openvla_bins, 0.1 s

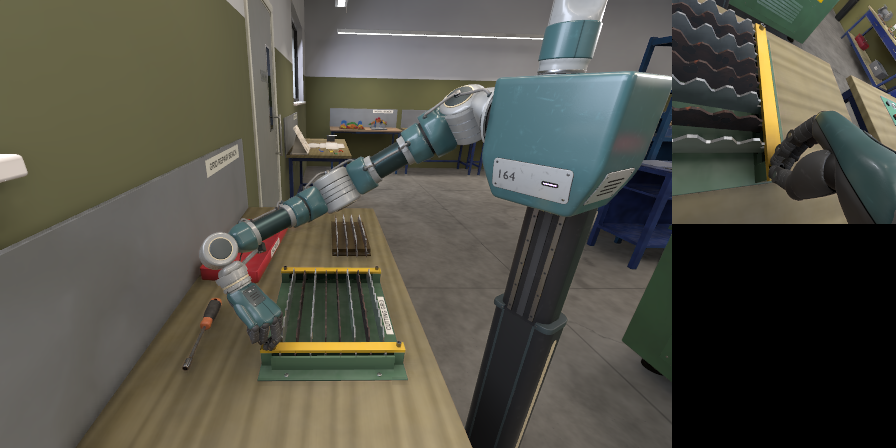R -152 255 675, -4 93 38, 87 22 -45, 0, tips 19 39 124, 23 51 124, 6 54 125, -10 41 57, -21 40 52. Base. Camera 553, 2 -93 -38

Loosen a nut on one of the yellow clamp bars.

128 128 128 129 92 113 0 128 128 128 128 128 128 128 128 128 128 128 128 128 128 128 128 128 128
